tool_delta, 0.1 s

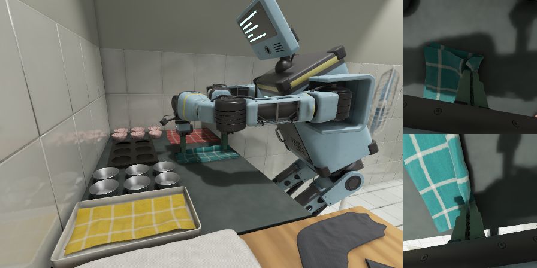R 118 332 849, 2 100 -8, -27 8 96, 3. L -73 333 798, 5 99 -16, -27 17 95, 2. Base. Camera 357, 1 30 95, 100 -3 0

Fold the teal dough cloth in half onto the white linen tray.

R500499497500500500502 L500499497500500500498
